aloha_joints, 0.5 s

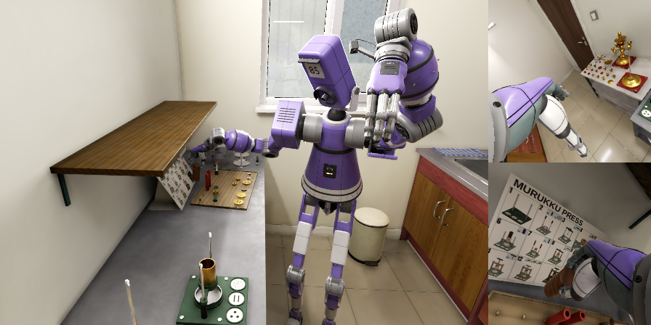R joints -28 22 81 111 27 -74 39, 14 -695 174, 0 -14 -99, -1 -99 14, 34, tips 15 20 124, 24 69 125, 6 69 125, -10 43 55. L joints 131 12 -42 54 48 -113 26, 586 121 620, 0 0 -100, -100 0 0, 96, tips 15 12 123, 21 -106 124, 4 -106 125, -13 -107 122. Torso joints 471. Base. Camera 1240 104 783, -85 -36 -38, -39 92 0
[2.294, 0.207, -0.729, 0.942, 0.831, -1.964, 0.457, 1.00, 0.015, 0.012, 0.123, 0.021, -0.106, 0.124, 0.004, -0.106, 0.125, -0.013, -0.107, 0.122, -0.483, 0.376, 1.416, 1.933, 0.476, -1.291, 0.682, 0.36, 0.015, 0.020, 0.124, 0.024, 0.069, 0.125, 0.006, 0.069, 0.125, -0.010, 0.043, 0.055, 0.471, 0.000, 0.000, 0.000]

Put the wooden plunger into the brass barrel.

[2.293, 0.207, -0.728, 0.942, 0.831, -1.963, 0.457, 1.00, 0.015, 0.012, 0.123, 0.021, -0.106, 0.124, 0.004, -0.106, 0.125, -0.013, -0.107, 0.122, -0.403, 0.419, 1.201, 2.169, 0.363, -1.423, 0.803, 0.21, 0.018, 0.048, 0.116, 0.022, 0.056, 0.121, 0.006, 0.055, 0.120, -0.010, 0.043, 0.056, 0.472, 0.000, 0.000, 0.000]
